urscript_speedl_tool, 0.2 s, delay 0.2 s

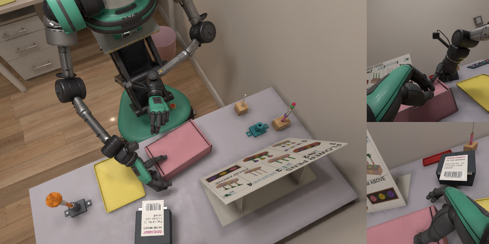R -101 879 257, 75 60 26, 13 26 -96, 87, tips 15 -6 124, 24 96 126, 6 96 125, -10 40 66, -22 39 59. L -150 845 413, -8 67 -74, -37 67 65, 0, tips 16 -42 124, 24 -51 125, 6 -50 125, -10 -41 60, -22 -40 55. Camera 950, -4 88 47, 100 4 0

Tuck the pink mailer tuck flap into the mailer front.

speedl(in_tool([0.003, -0.002, 0.002, -0.02, 0.01, -0.03]), a=5) # right
rq_move(70) # right
set_thumb([0.006, 0.010, -0.001]) # right
set_index([0.000, 0.000, 0.000]) # right
set_middle([0.000, 0.000, 0.000]) # right
set_ring([0.000, 0.000, 0.000]) # right
set_little([0.000, 0.000, 0.000]) # right
speedl(in_tool([-0.001, 0.000, 0.000, 0.00, 0.00, 0.00]), a=5) # left
rq_move(255) # left
set_thumb([0.000, 0.000, 0.000]) # left
set_index([0.000, 0.000, 0.000]) # left
set_middle([0.000, 0.000, 0.000]) # left
set_ring([0.000, 0.000, 0.000]) # left
set_little([0.000, 0.000, 0.000]) # left
